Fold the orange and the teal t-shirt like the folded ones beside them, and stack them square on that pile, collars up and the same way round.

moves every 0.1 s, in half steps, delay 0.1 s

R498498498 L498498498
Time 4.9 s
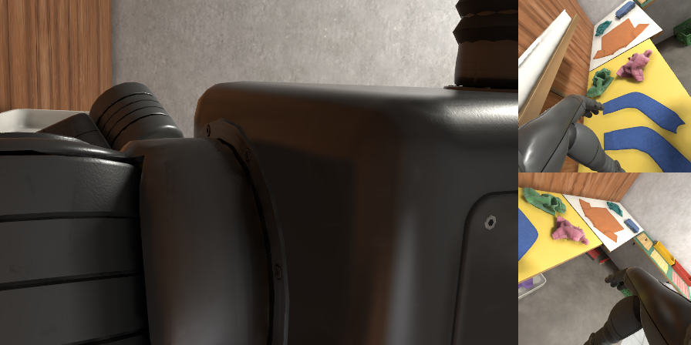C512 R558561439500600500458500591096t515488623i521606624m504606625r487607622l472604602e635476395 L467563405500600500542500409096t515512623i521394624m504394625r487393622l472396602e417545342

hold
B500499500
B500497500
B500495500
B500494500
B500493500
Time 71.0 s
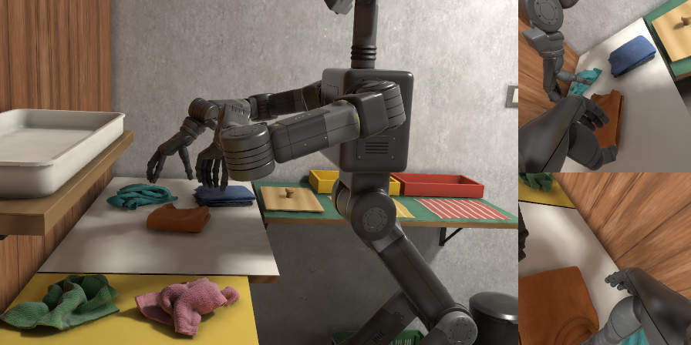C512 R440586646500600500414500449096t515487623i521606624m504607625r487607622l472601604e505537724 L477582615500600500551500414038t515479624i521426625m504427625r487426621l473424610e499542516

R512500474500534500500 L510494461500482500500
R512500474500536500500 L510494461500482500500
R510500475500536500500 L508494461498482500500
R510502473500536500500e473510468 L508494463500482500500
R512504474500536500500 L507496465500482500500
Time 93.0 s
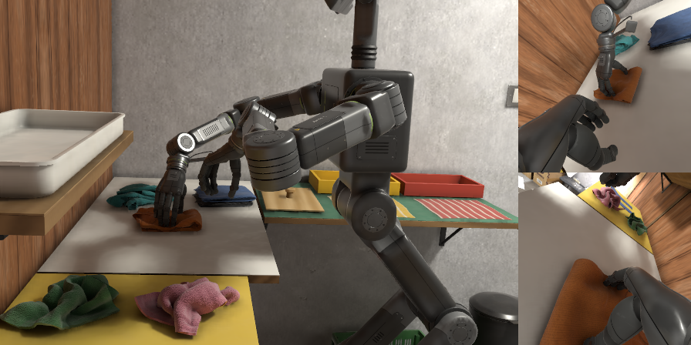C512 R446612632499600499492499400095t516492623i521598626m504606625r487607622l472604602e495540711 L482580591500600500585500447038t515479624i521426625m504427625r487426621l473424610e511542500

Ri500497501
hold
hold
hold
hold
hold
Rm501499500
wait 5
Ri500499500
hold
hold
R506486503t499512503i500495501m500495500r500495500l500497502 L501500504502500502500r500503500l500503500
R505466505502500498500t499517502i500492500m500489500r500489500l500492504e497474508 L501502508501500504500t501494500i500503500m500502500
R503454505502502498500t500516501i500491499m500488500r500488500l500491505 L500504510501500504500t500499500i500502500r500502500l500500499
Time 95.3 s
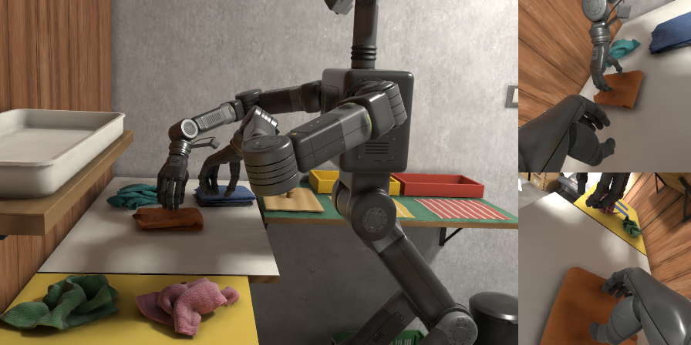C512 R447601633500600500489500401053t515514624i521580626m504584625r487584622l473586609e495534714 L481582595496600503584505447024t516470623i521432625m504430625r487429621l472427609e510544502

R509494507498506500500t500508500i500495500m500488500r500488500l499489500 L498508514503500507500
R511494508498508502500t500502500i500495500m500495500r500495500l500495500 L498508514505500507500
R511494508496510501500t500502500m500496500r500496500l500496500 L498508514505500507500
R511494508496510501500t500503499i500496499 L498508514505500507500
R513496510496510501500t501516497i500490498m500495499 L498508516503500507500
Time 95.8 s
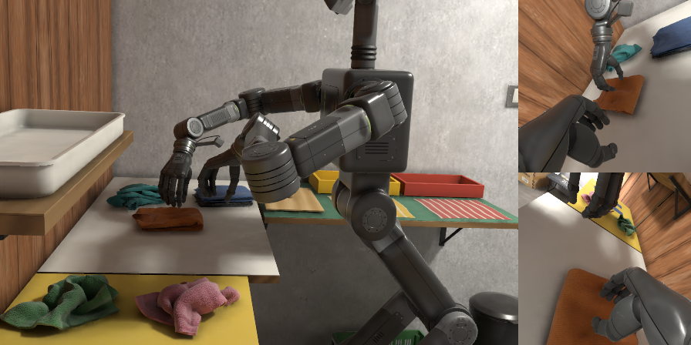C512 R449600635499600497482497402034t515522624i521570626m504572625r487572622l473574609e498533718 L480584599490599506584512447032t515477625i521430625m504429625r487429621l472427609e510548504

R513496510494512501500t500501500i500499500m500499500 L498508516503500507500
R515496510492514501500i500503501 L498508516505500507500
R516494513491516503500 L496510514505500507500
R518494513491516503500 L496510516505500507500
R518496513491516503500 L496510516505500507500
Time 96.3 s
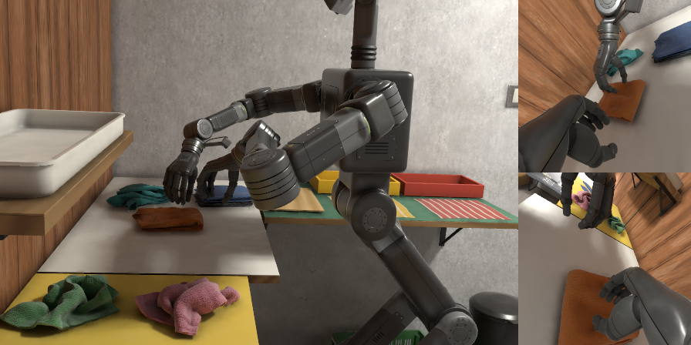C512 R452599638497600491470491405031t515524624i521570626m504570625r487571622l473573609e504532723 L478587603484598509583518447032t515477625i521430625m504429625r487429621l472427609e510552506

R518498513491518505500 L496510516505500507500
R520498515491520505500 L496512516505500509500
R520496517489520504500 L495512517507500509500
R522496517489520506500 L495512517507500509500
R524498518489522506500 L493514517507500509500e504516513
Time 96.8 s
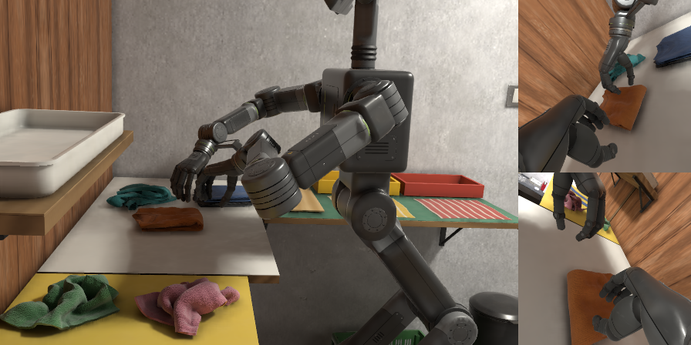C512 R456598642492598484456482412031t515524624i521570626m504570625r487571622l473573609e512532730 L476590608478596514582526448032t515477625i521430625m504429625r487429621l472427609e511557509

R524498516489522506500 L493514517505500509500e502514512
R526498518489524508500 L493514517505500509500e504518513
R526498518486524510500 L493516519507500509500e506522513
R528498518486526510500 L493514519507500509500
R528500518488526510500 L491516519507500509500
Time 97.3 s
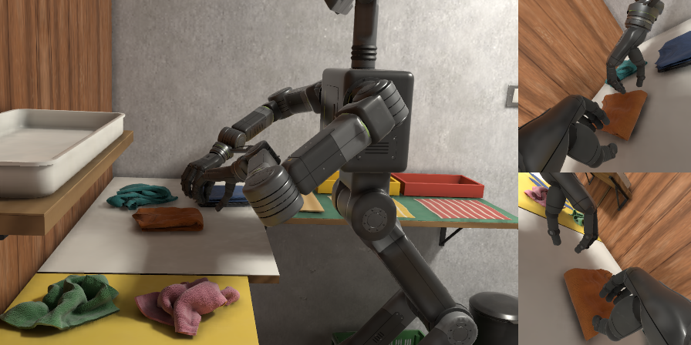C512 R461598647481595475440469426031t515524624i521570626m504570625r487571622l473573609e524533737 L473594614470594518579535450032t515477625i521430625m504429625r487429621l472427609e512562512

R527500520490526513500 L491514519507500509500
R526500518490526513500 L493516517507500509500
R519498511493518509500 L496510512
hold
R500498500500502500500
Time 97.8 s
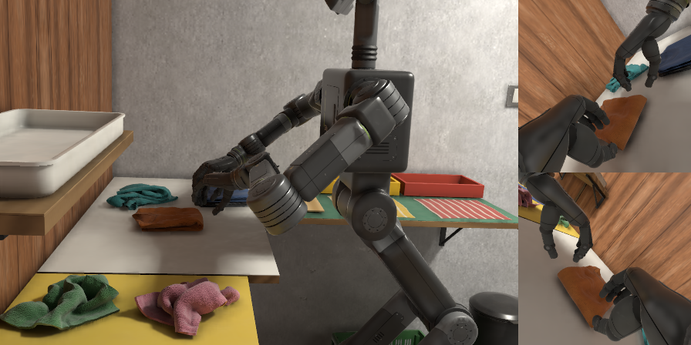C512 R467598651467590473431457442031t515524624i521570626m504570625r487571622l473573609e539539741 L471598618464591522577542451032t515477625i521430625m504429625r487429621l472427609e514567515

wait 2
R500500498
hold
R498500498
R499500496e494496499
hold
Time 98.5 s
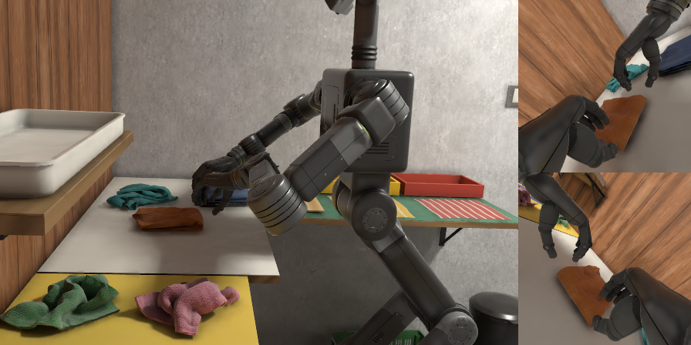C512 R466598652468591473430458442031t515524624i521570626m504570625r487571622l473573609e539539741 L471598618464591522577542451032t515477625i521430625m504429625r487429621l472427609e514567516

hold
hold
hold
R494508497500502500500 L495510503
R487520494500504500500 L489520508
R485524492 L486524510
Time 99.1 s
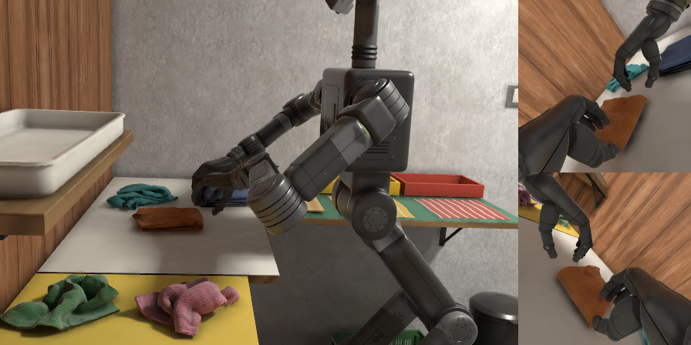C512 R466599651468591473430458442031t515524624i521570626m504570625r487571622l473573609e538539740 L471599618464591522577542452032t515477625i521430625m504429625r487429621l472427609e514567516

R487522492500502500500 L489522508
R489522492500502500500 L491522507
R491520493500504500500 L493520505
R491518493 L493518505
R493516495 L493516505
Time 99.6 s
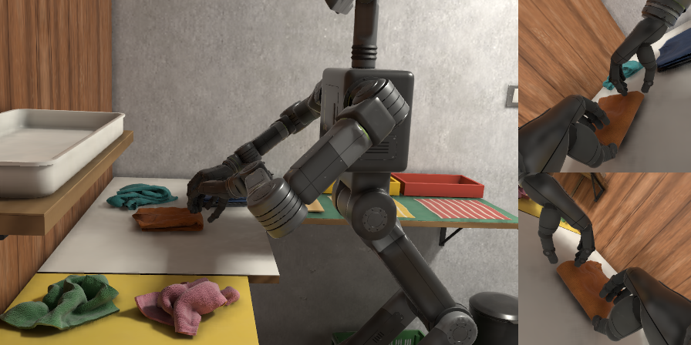C512 R463605650467591474429458444031t515524624i521570626m504570625r487571622l473573609e536545738 L468605621464591522577542451032t515477625i521430625m504429625r487429621l472427609e515570519

R497516495 L495516503e499504506
R497514495 L496514501e499504504
R499512496 L496512499e499504504
R498510498 L496512499e501504504
R498510498 L498512500e503504505
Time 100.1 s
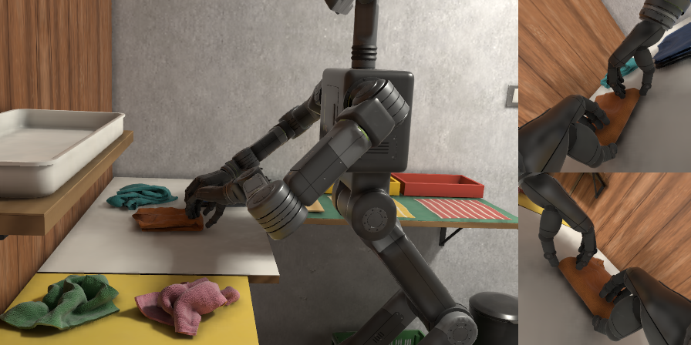C512 R461610649467591474428458445031t515524624i521570626m504570625r487571622l473573609e535549736 L466609622464591522577542451032t515477625i521430625m504429625r487429621l472427609e515571520

R498508498 L500508500e503504505
R501506496 L500504500e502504502
R500502498 Le500502502
Rt500499501
hold
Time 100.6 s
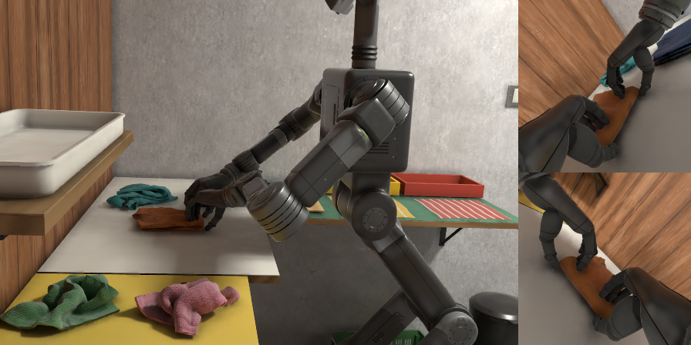C512 R461611649467591474428458445030t515525624i521570626m504570625r487571622l473573609e535551735 L466611622464591522577542451032t515477625i521430625m504429625r487429621l472427609e516572521

Rt500498501
hold
Rt501497500
L498500498
hold
Rt501496501
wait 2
R498504498t500504500i500494500m500495500r500494500l500495500 L496500499t500494500i500504500m500505500r500505500l500505500
R498506498 L496502499
R497506495t500505500i500494500m500495500r500494500l500495500 L496502499i500504500m500505500r500505500l500505500
R495506495t500503500i500493500m500495500r500494500l500495500 L496502499t500495500i500504500m500505500r500505500l500505500
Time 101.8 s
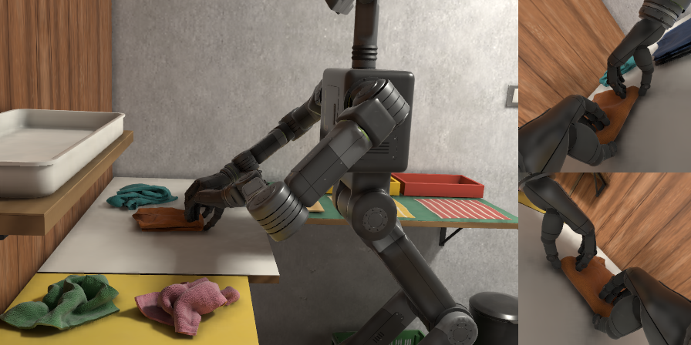C512 R461612648467591474428458445024t515527624i521566626m504566625r487567622l472569609e535551735 L465611622464591522577542451025t515473625i521432625m504433625r487433621l472431609e515572521

Rt500503500i500494499m500495500r500494500l500495500 L496502499t499495500i500504500m500505500r500505500l500505500
R496504497t500502500i500493499m500495500r500494500l500495500 L496502499i500504500m500505500r500505500l500505500
Rt500502501i500493500m500495500r500494500l500495500 Lt500495500i500505500m500505500r500505500l500505500
R498504498t499503501i500495500m500494500r500494500l500495500 Lt500495500i500505500m500505500r500505500l500505500
Rt499503500i500494499m500494499r500494499l500495500 Lt500494500i500505500m500506500r500505500l500505500
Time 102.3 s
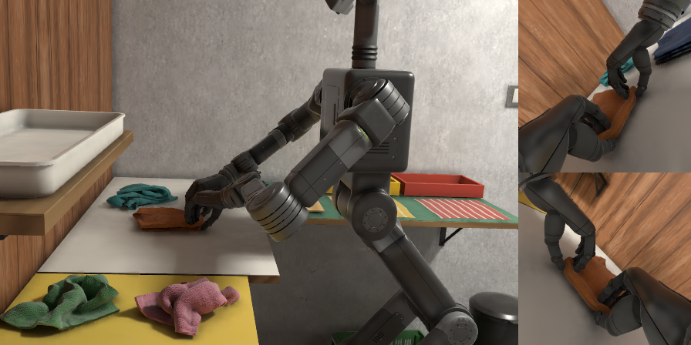C512 R460612648467591474428458445012t516532624i521558626m504560626r487558622l472562609e535552735 L465612622464591522577542451013t515467625i521438625m504439626r487439622l472438609e515572521

Rt499506500i500492499m500493499r500494499l500495500 Lt500494500i500506500m500506500r500505500l500505500
Rt499506499m500493499r500494500l500495500 Lt500493499i500506500m500507499r500506500l500505500
Rt499501499i500492498r500495500l500495500 Lt500491499i500507500m500508499r500506500l501505500
Rt499501499i500495499m500493499r500495500l500495500 Li500508499m500508498r500506500l501505500
Rm500492498l501495500 Lt500495499i500510498m500503498r500506499l500505500
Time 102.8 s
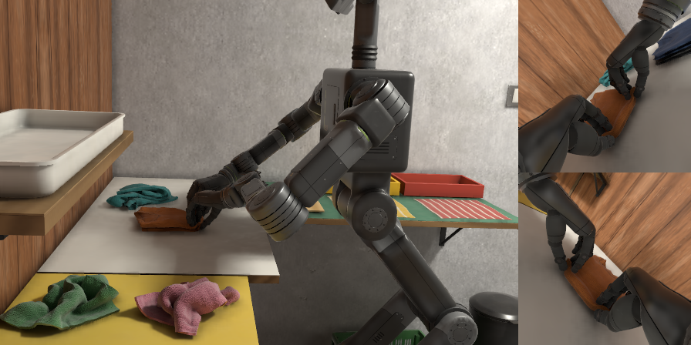C512 R460612648467591474428457445006t516534625i521554627m504555627r487550622l472554609e535552735 L465612622464591522577542451005t515463626i521443627m504444627r487447622l472446609e515572521

Rm500494499 Lt500488496m501507497
Rt501516495i499489496m501494496 Lt502474490i499515494m501510495l500502500
Rt502529489i498482493m501491495l500499500 Lt504461482i498521491m501514494
Rt504538482i497477489m501488492 L500502498t504458479i497523489m501515493
Rm501488493
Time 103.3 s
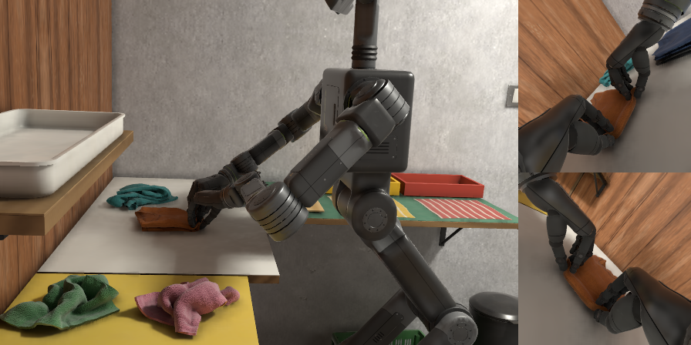C512 R460612648466590473429457445003t516535625i522553626m504553627r487547622l473549609e535552735 L465612622464591522577542451002t515463626i522446627m503445627r487452622l472451609e515572521

Rt503537482m501487493 Li499524489
Rt503536482
R500500500i496476489 L498498498
R496492501 L494488497
R494482501 L493478495
R492476501 L491474495
